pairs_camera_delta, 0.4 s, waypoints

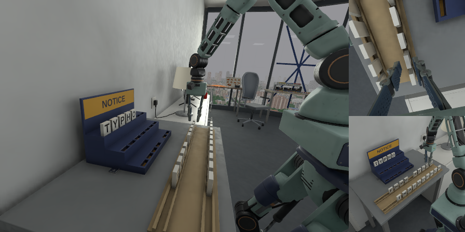R 104 7 820, -5 96 27, -97 -11 21, 30. Base. Camera 312, 6 -96 -28

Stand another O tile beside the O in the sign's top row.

position x=-5 y=+33 z=+10 | base forward=+0 left=+0 turn_left=+0.0
